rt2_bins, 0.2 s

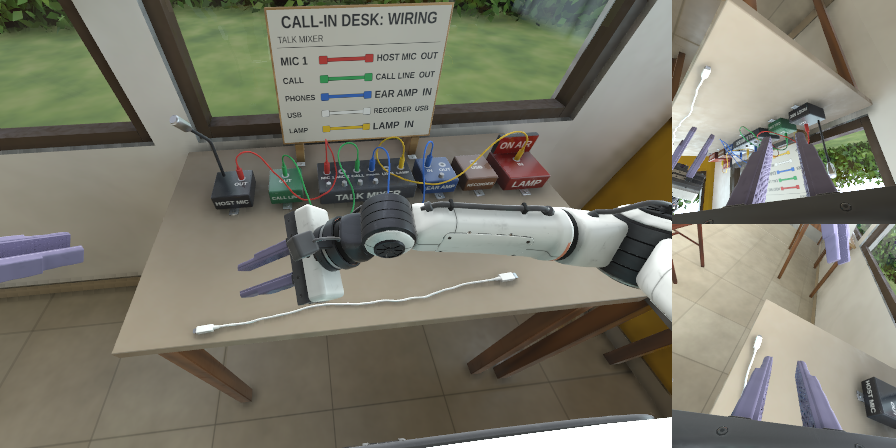R 387 111 113, 14 78 -61, 93 11 35, 32. L 418 358 194, 61 -55 -57, 67 74 0, 32. Base. Head -6 50. Camera 147 -8 526, 64 -7 -77, -10 -99 0

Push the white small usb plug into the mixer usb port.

0 114 152 118 135 169 125 191 128 128 128 128 128 128 191 128 128 128 128 128
